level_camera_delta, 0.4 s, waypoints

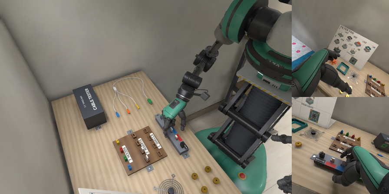R 104 705 469, 11 93 -34, -90 -6 -44, 40, tips 15 11 124, 15 89 125, 6 44 72, -10 40 62, -22 39 56. L 307 453 218, -77 60 24, 26 -4 96, 96, tips 15 12 123, 21 -106 124, 4 -106 125, -13 -107 122, -28 -104 102. Base. Camera 737, -2 73 69, 100 2 0

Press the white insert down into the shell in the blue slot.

R504496496518498501501t500497500i500497500m500500504r500500504l500500503 L500500500 B500500500
